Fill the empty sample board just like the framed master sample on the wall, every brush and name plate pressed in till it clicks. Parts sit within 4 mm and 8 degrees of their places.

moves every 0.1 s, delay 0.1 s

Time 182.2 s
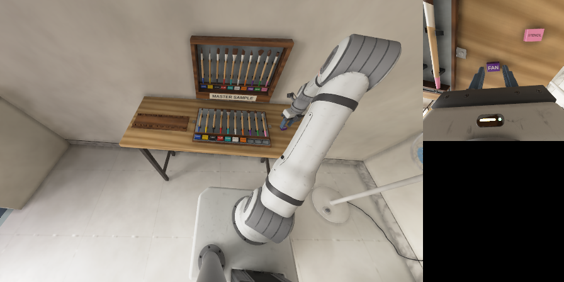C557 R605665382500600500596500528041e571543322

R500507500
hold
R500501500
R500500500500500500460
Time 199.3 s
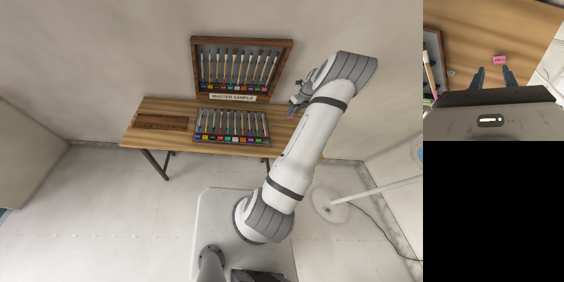C557 R619658401499600500598501521041e579557331

R504508504
R501504501500500500500
hold
hold
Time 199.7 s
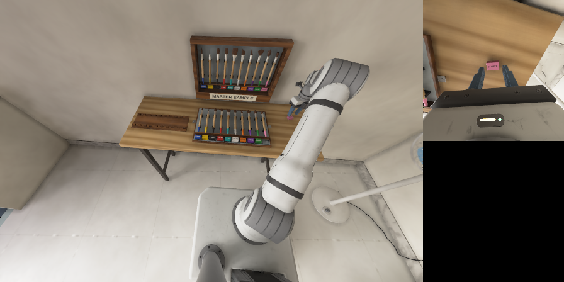C557 R622661403500600500597500522041e580559332

hold
R499503499
R498507499
R498511499
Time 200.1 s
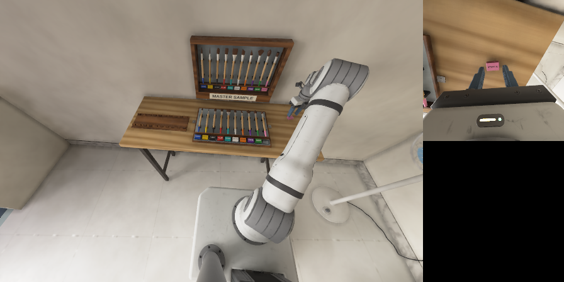C557 R621663403500600500597500522041e580559332

R498512500
R499511500
R500507500
hold
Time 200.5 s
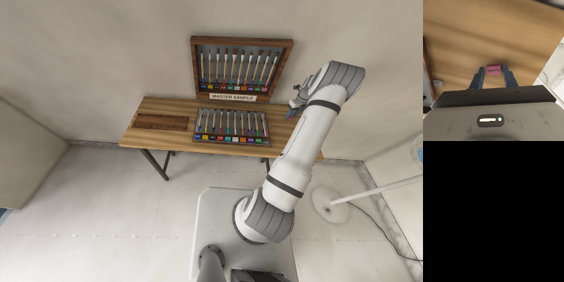C557 R621667403500600500597500522041e580561333

hold
R500500499500501500460
hold
hold
hold
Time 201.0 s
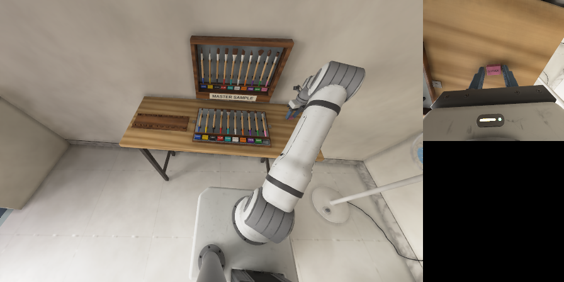C557 R621667403500600500598500522032e580561333

hold
hold
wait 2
R500495500
R500489500
